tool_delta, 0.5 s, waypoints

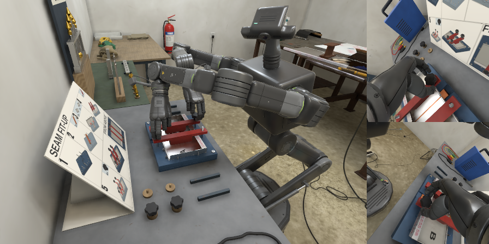R 63 454 759, 0 100 0, 38 0 -93, 39, tips 15 20 124, 23 74 125, 6 73 125, -10 40 66, -22 39 59. L -93 452 623, 0 100 0, -5 0 100, 39, tips 15 -20 124, 23 -74 125, 6 -74 125, -10 -40 66, -22 -39 60. Base. Camera 1353, 1 55 84, 100 -2 0

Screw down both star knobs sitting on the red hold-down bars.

R500500500500500516479t500509499i500494500m500493499r500500500l500500500 L500500500500500517479t500492499i500506500m500506499r500500500l501500499
